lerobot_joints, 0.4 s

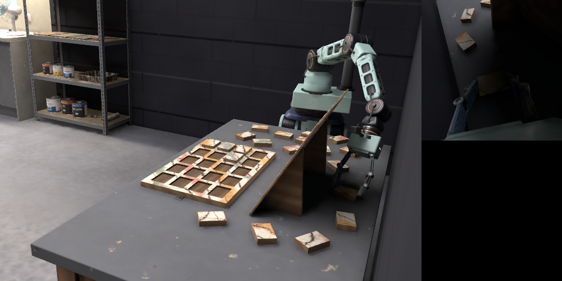R joints -26 67 -8 60 -38 31 -105, 791 171 33, 57 -23 -79, -37 -93 1, 74. Torso joints 368. Base. Camera 2089 94 599, -90 -27 -33, -30 95 4
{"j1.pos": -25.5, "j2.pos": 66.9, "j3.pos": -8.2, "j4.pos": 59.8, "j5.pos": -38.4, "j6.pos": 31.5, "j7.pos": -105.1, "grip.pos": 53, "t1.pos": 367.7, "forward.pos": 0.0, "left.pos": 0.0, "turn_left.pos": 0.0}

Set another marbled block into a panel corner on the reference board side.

{"j1.pos": -26.3, "j2.pos": 61.4, "j3.pos": -8.0, "j4.pos": 65.6, "j5.pos": -38.8, "j6.pos": 31.2, "j7.pos": -105.4, "grip.pos": 50, "t1.pos": 367.8, "forward.pos": -0.1, "left.pos": 0.0, "turn_left.pos": 0.0}
